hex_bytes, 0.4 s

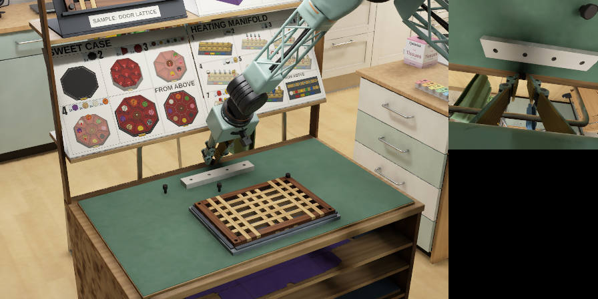R -38 907 1750, -28 81 51, -87 0 -49, 25. Base. Camera 950, 0 45 89, 100 0 0

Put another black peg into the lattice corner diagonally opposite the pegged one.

8047FF806800800800FF6800800800
